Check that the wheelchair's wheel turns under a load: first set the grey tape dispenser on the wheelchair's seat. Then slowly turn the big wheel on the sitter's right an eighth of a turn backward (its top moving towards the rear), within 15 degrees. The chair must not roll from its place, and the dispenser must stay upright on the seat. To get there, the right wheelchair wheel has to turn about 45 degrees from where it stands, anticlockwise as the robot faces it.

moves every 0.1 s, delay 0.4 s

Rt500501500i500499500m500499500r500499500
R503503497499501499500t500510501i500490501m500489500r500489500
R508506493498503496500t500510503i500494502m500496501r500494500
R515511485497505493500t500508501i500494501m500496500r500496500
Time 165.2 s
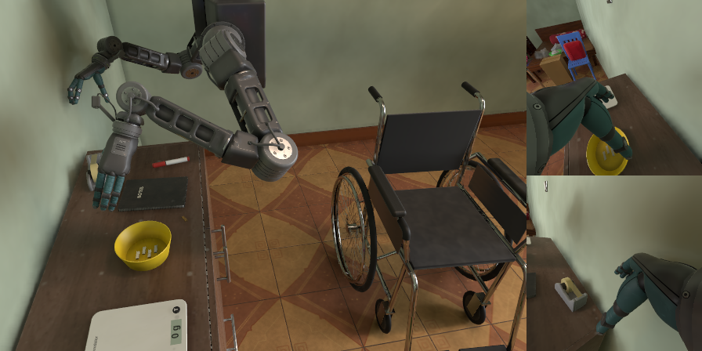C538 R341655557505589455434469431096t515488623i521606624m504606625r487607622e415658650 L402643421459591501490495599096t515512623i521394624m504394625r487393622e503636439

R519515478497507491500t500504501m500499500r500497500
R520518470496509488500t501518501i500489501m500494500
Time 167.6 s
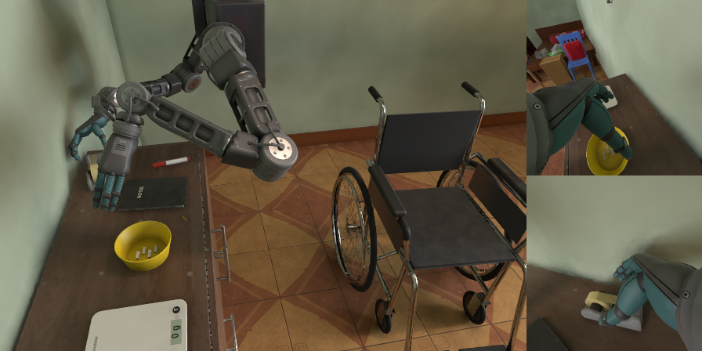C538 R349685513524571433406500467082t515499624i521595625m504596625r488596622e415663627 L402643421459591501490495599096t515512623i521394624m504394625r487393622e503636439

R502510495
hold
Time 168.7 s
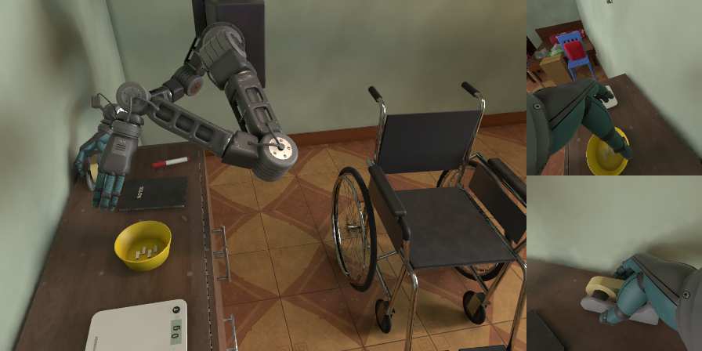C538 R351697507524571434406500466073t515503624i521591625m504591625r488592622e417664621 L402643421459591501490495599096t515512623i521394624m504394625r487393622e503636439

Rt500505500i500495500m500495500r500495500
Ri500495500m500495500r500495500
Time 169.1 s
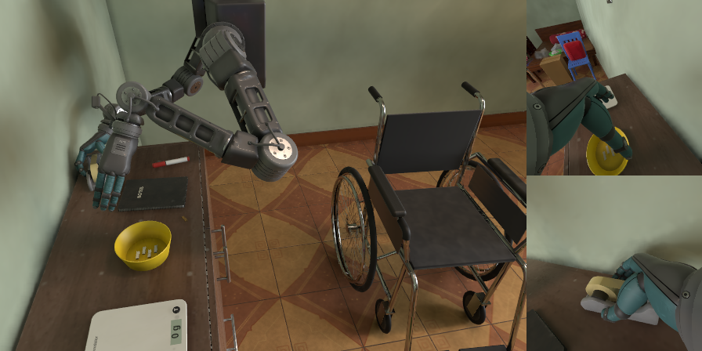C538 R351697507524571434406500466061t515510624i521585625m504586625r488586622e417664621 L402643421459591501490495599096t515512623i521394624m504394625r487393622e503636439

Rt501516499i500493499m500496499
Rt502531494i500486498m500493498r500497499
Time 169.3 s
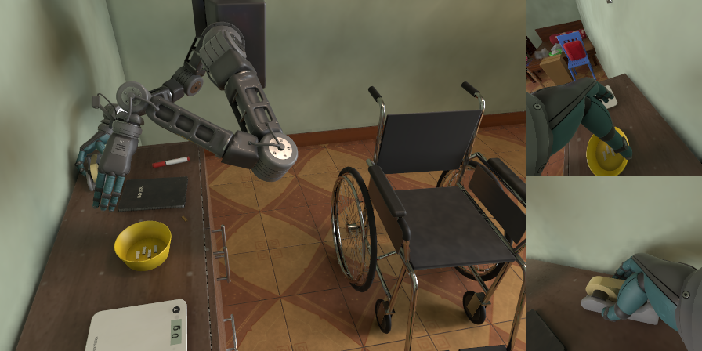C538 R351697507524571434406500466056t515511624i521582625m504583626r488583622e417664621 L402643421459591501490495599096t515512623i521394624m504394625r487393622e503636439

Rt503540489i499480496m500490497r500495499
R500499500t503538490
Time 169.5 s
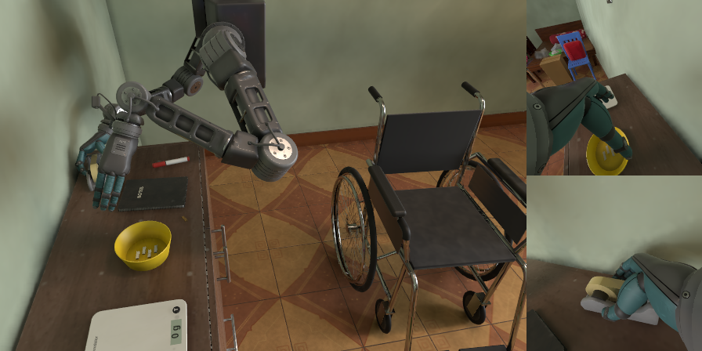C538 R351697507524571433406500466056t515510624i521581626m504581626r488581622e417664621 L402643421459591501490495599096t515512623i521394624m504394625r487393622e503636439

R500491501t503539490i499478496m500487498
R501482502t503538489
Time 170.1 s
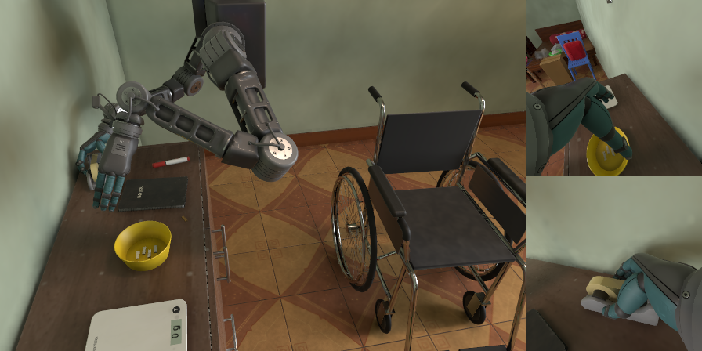C538 R352696507524571434406500466052t515513625i520580625m504580625r487581622e417665621 L402643421459591501490495599096t515512623i521394624m504394625r487393622e503636439

R523460527e505499529
R526466528500500500500e509501528
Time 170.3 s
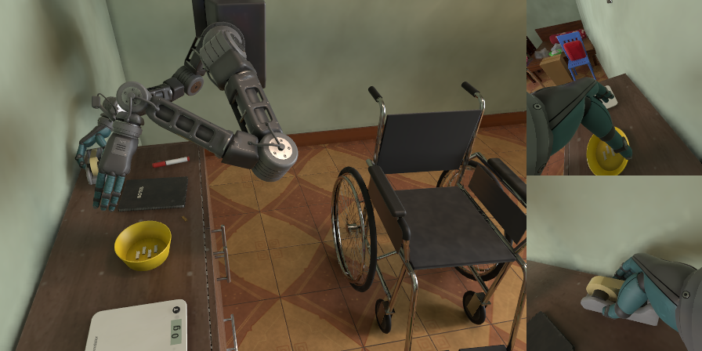C538 R353689509524571433406500466052t515513625i520580625m503580626r487581622e417665622 L402643421459591501490495599096t515512623i521394624m504394625r487393622e503636439

R525470528500501500500
R523474527
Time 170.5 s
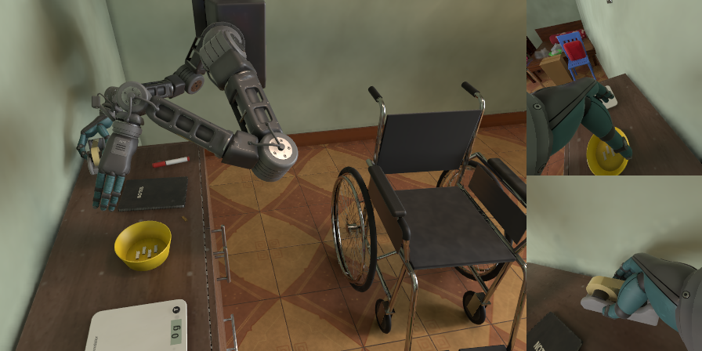C538 R356680512523571433406500467052t515513624i520580625m504580626r487581622e417665626 L402643421459591501490495599096t515512623i521394624m504394625r487393622e503636439

R521479524
R518483521500500500500
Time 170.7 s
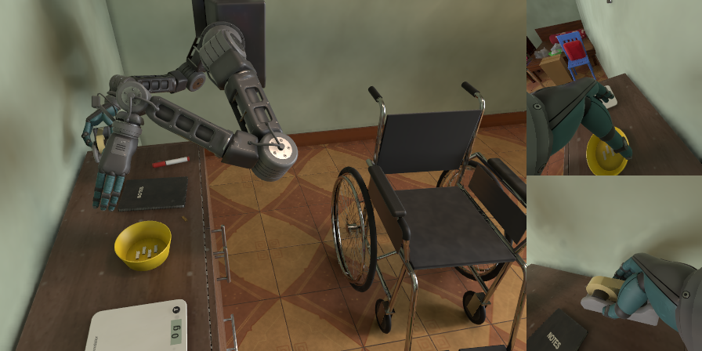C538 R361673518523571433406500467052t515513624i520580625m504580626r487581622e418665632 L402643421459591501490495599096t515512623i521394624m504394625r487393622e503636439

R515487517
R511490513
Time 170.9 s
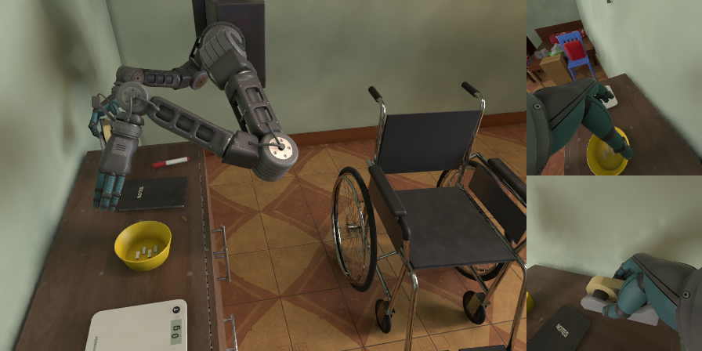C538 R366667524522571433405500468052t515513624i520580625m504580626r487581622e421665638 L402643421459591501490495599096t515512623i521394624m504394625r487393622e503636439

R506494507
hold
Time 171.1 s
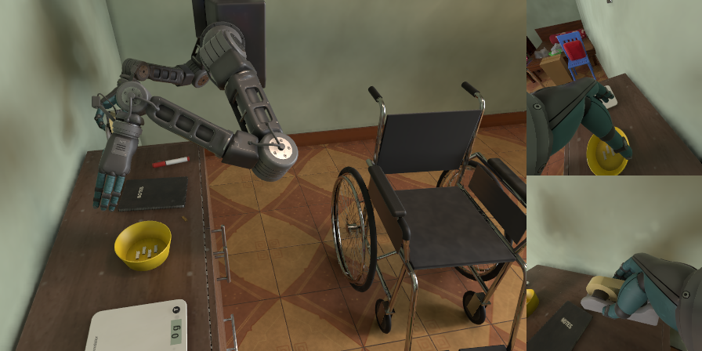C538 R370663529522571433405500468052t515513624i520580625m504580626r487581622e423665643 L402643421459591501490495599096t515512623i521394624m504394625r487393622e503636439

hold
hold
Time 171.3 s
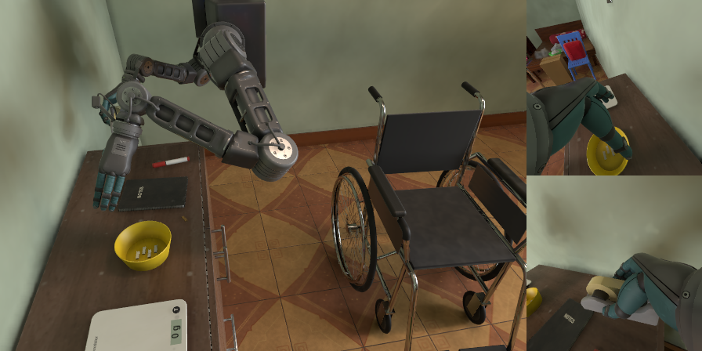C538 R373661532522571433405500469052t515513624i520580625m504580626r487581622e425665646 L402643421459591501490495599096t515512623i521394624m504394625r487393622e503636439

hold
hold
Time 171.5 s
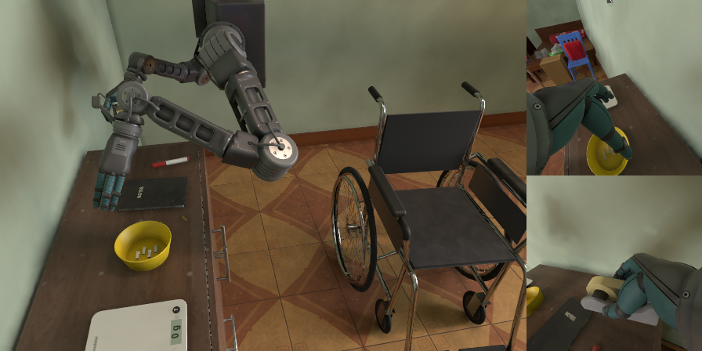C538 R375660533522571433405500468052t515513624i520580625m504580626r487581622e426665648 L402643421459591501490495599096t515512623i521394624m504394625r487393622e503636439

B500500502
B500500506
B500500510
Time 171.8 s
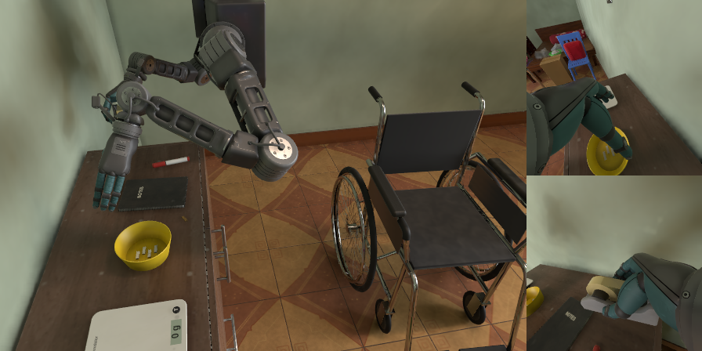C538 R374660533522571433405500468052t515513624i520580625m504580626r487581622e426665648 L402643421459591501490495599096t515512623i521394624m504394625r487393622e503636439

B499500514
B499500518
B499500522
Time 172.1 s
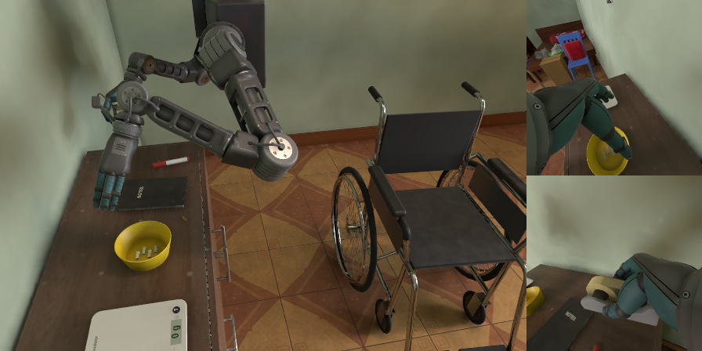C538 R375660533523571433405500468052t515513624i520580625m504580626r487581622e425665648 L403643421459591501490495599096t515512623i521394624m504394625r487393622e504636439

B499500525
B499500529
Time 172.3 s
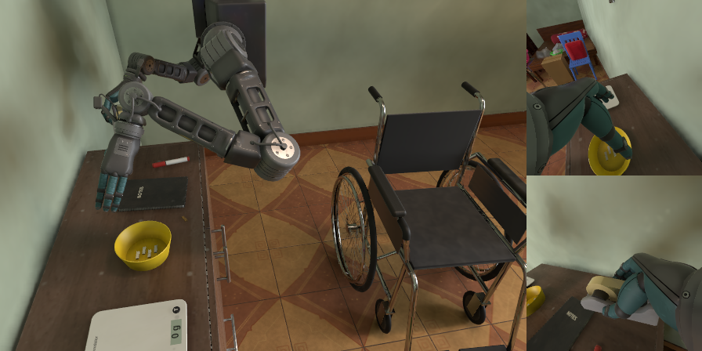C538 R375660532523571433406500467052t515513624i520580625m504580626r487581622e424665647 L404643420459591500489495599096t515512623i521394624m504394625r487393622e505636439

B498500533
B498500537
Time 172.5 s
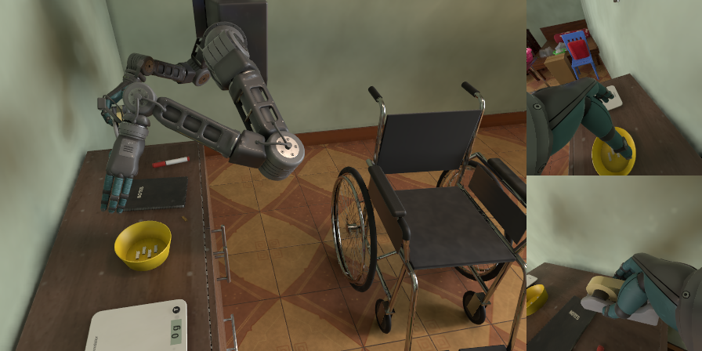C538 R376660529525571434407500465052t515513624i520580625m504580626r487581622e422665646 L408643418459591499486495599096t515512623i521394624m504394625r487393622e509636440

B497501540
Rt502538489r501494499 B496501544
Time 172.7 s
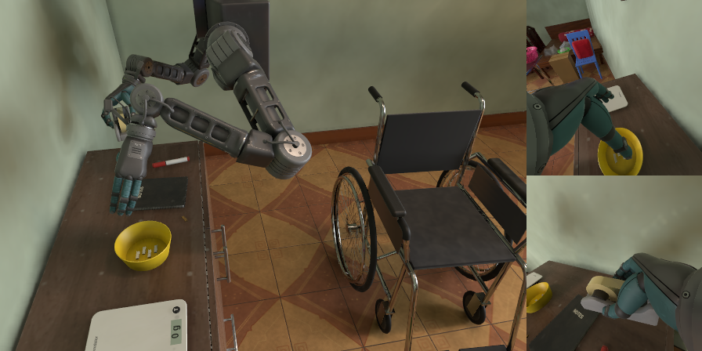C538 R377660526527571435408500461052t515513624i520580625m504580626r487581622e420665644 L414643416459591497483495598096t515512623i521394624m504394625r487393622e513636442

B495501548
B495501551
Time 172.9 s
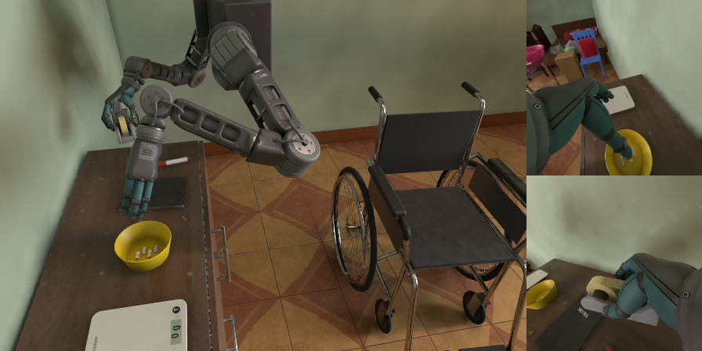C538 R379660522530571436410500457052t515513624i520580625m504580626r487581622e416665641 L421643413459591496478495597096t515512623i521394624m504394625r487393622e519636444

B494501554
B493502557
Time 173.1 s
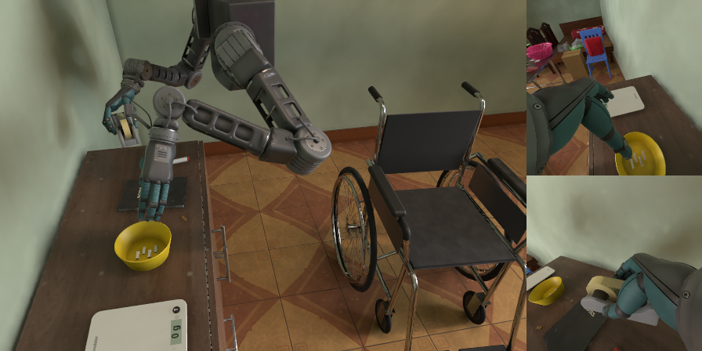C538 R383660516534571438412500452052t515513624i520580625m504580626r487581622e412665638 L430643411459591493473495596096t515512623i521394624m504394625r487393622e526636446

B492503560
B491504563
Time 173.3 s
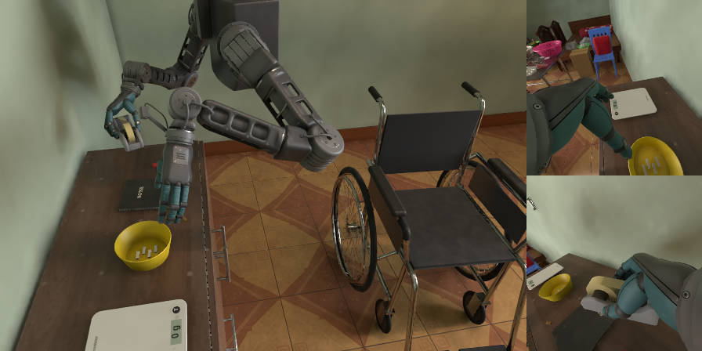C538 R387660510538571440416500446052t514513624i520580625m504580626r487581622e408665634 L442643408460591490466495594096t515512623i521394624m504394625r487393622e535636450

B490505566
B488506569
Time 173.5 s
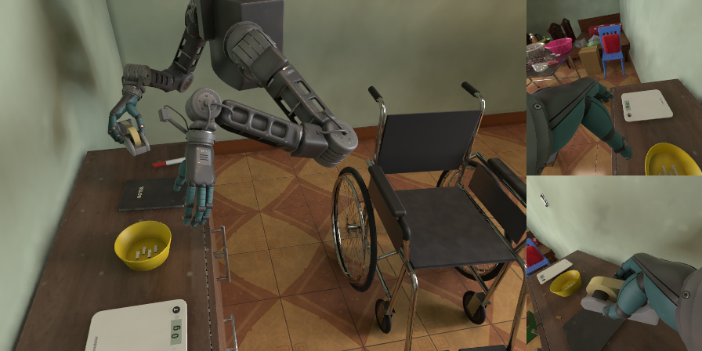C538 R393660504543571443420500440052t514513624i520580625m504580626r487581622e404665628 L455643406461591487459495591096t515512623i521394624m504394625r487393622e545636456

B487507572
B487508574
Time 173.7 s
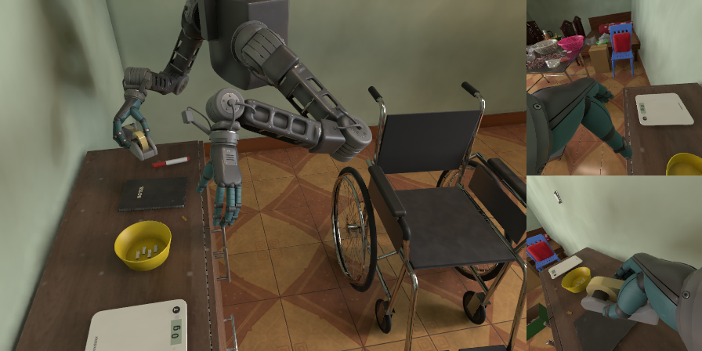C538 R400660497547571447426500433052t514513624i520580625m504580626r487581622e401665622 L470643405462591484451495587096t515512623i521394624m504394625r487393622e556636462

B486510576
B486512579
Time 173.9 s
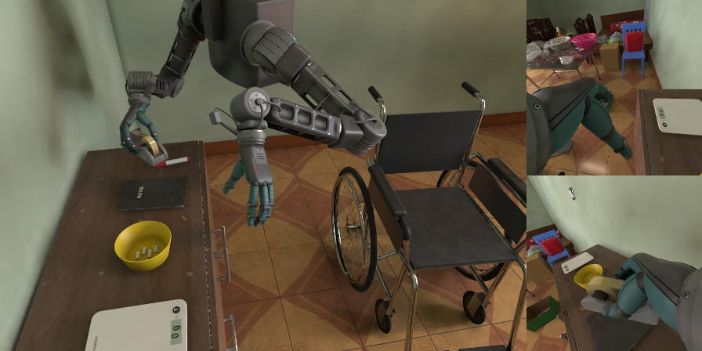C538 R409660490552571452433500426052t514513624i520580625m504580626r487581622e398665614 L488643405463591480443495582096t515512623i521394624m504394625r487393622e567636470

B485513581
B484515582
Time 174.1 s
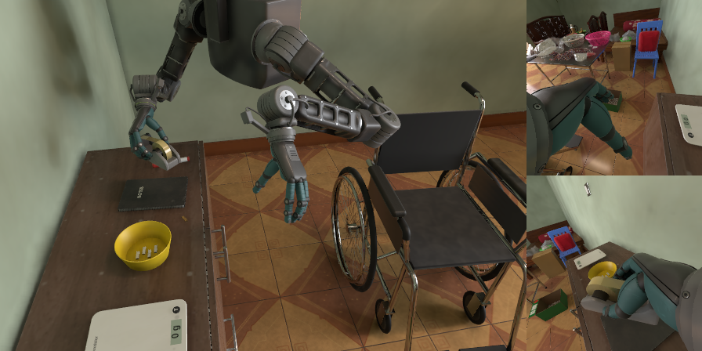C538 R420660483557571458441500420052t514513624i520580625m504580626r487581622e396665606 L507643407466591477435495576096t515512623i521394624m504394625r487393622e580636480

B485518584
B485520586
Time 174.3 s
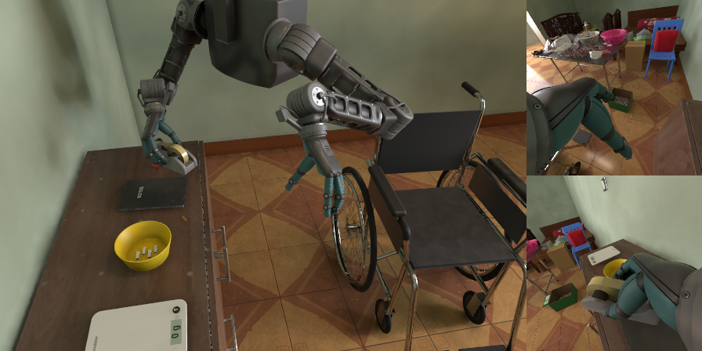C538 R436660475562571466452500412052t514513624i520580625m504580626r487581622e396665591 L533643412469591472425495566096t515512623i521394624m504394625r487393622e598636497

B485521587
B486523588
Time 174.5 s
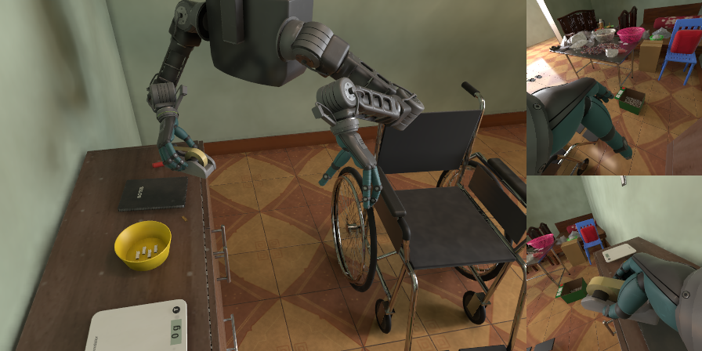C538 R447660471565571472460500408052t514513624i520580625m504580626r487581622e396665586 L550643417472591470420495559096t515512623i521394624m504394625r487393622e604636504

B488524589
B489526590
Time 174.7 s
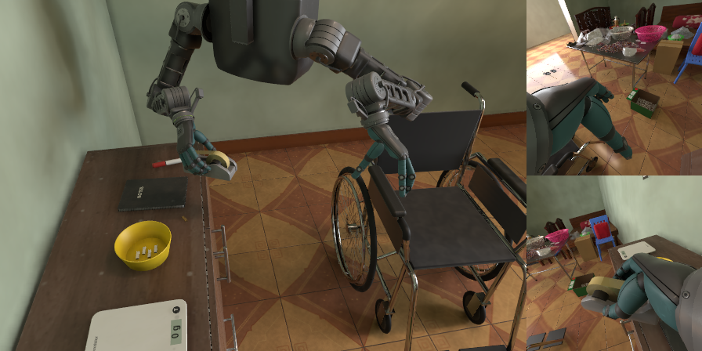C538 R464661467568571480472500404052t514513624i520580625m504580626r487581622e399665574 L572644426476591467413495549096t515512623i521394624m504394625r487393622e615636519

B490528591
B492529591
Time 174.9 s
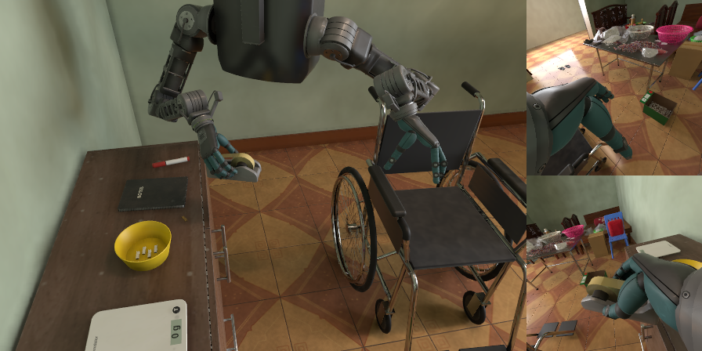C538 R482660464570571489484500401052t514513624i520580625m504580626r487581622e404665563 L594643437480591464408495538096t515512623i521394624m504394625r487393622e625636535

B494529592
B495530592
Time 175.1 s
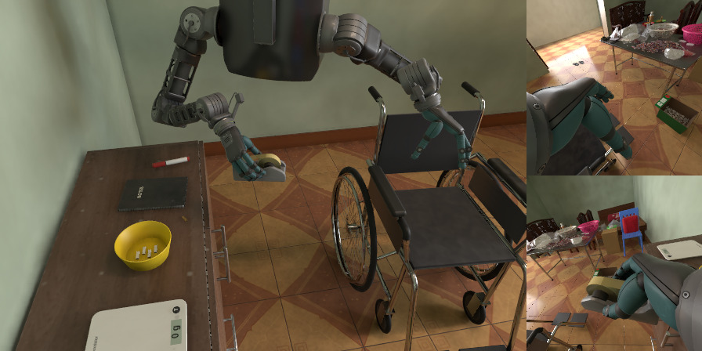C538 R501660463571571498497500400052t514513624i520580625m504580626r487581622e411665551 L616643451485591461403495525096t515512623i521394624m504394625r487393622e634636552

B497530592
Rt504538489i501478496 B500530592
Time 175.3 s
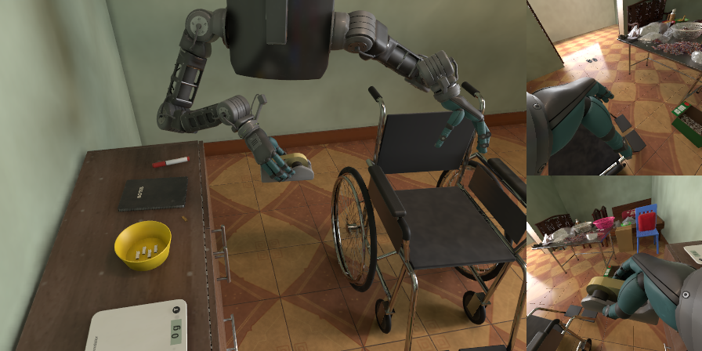C538 R520660464570571507510500401052t514513624i520580625m504580626r487581622e420665539 L636643466490591460401495513096t515512623i521394624m504394625r487393622e641636569

B502529592
B504529591
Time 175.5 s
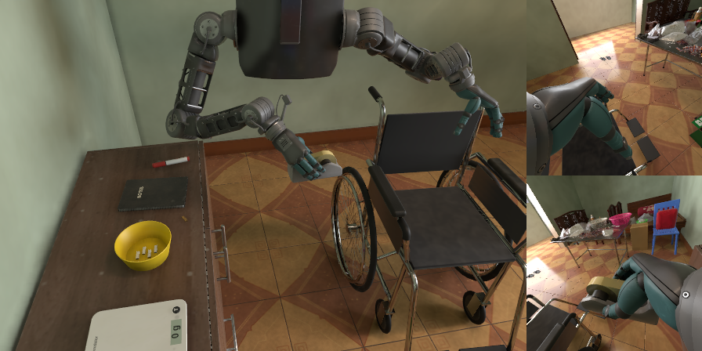C538 R541660466569571517523500403052t514513624i520580625m504580626r487581622e431665527 L655643484496591459400495499096t515512623i521394624m504394625r487393622e645636587

B505528590
B507526589
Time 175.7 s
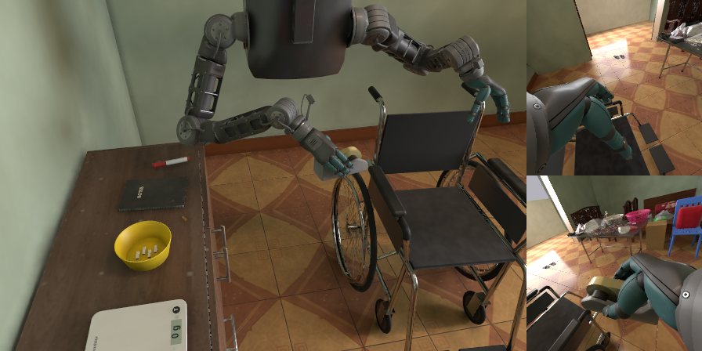C538 R560660471566571526536500407052t514513624i520580625m504580626r487581622e443665516 L671643504501591459401495486096t515512623i521394624m504394625r487393622e648636604

B508524588
B509523587
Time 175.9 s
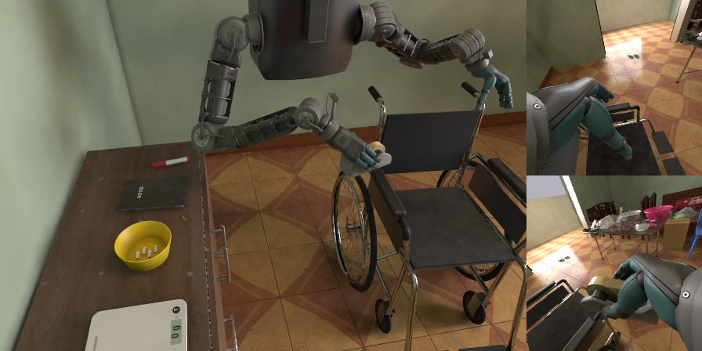C538 R579660477562571534548500412052t514513624i521580625m504580626r487581622e457665506 L685643524507591459404495473096t515512623i521394624m504394625r487393622e648636621

B510522586
B511519585
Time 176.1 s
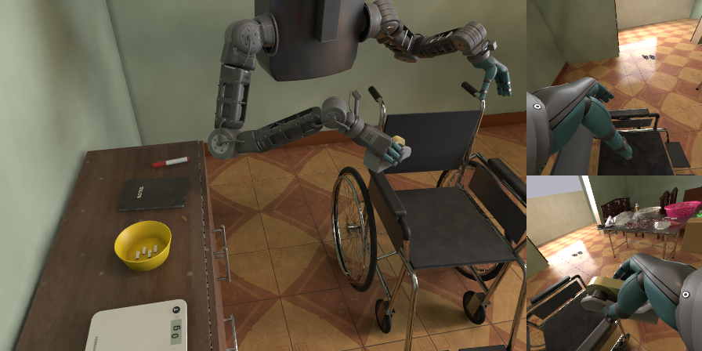C538 R597660484557571542559500420052t514513624i521580625m504580626r488581622e472665498 L695643545512591460408495460096t515512623i521394624m504394625r487393622e646636636

B512517583
B511515581
